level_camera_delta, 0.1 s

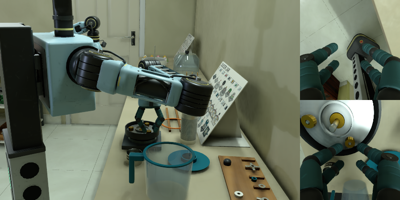R 8 436 1015, 2 99 -15, 99 0 12, 23, tips 18 -20 131, 19 20 131, -19 20 131, -19 -20 131. L -270 306 1442, 0 100 0, 85 0 -53, 42, tips 18 29 131, 19 -29 131, -19 -29 131, -19 29 131. Base. Camera 521, 1 31 95, 100 -2 0

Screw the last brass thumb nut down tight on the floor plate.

R509500503500433500501t500500500i500500500m500501500r500500500 L500500500500500500501t500500500i500500500m500499500 B500500500
